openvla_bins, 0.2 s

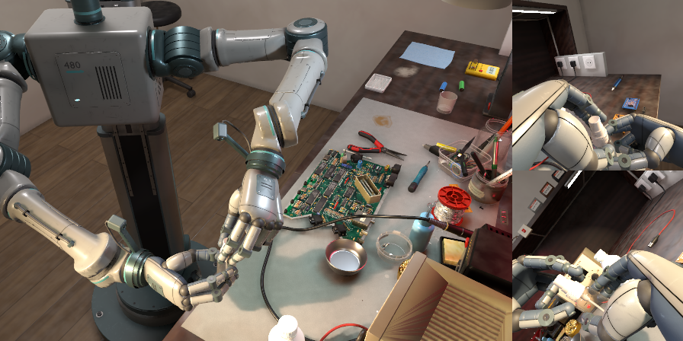R -49 157 716, 93 -27 23, 35 61 -71, 23, tips 16 28 122, 23 67 123, 7 66 122, -8 29 65, -17 31 56. L -48 125 694, -47 84 27, -22 -41 89, 30, tips 15 -25 121, 24 -70 123, 7 -70 123, -9 -31 77, -18 -32 68. Camera 694, 0 -76 -65

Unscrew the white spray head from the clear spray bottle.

128 128 128 128 128 128 22 128 128 128 128 128 128 128 128 128 128 128 128 128 128 128 129 128 128 132 121 131 83 128 128 128 128 128 128 128 128 128 128 127 129 128 128 128
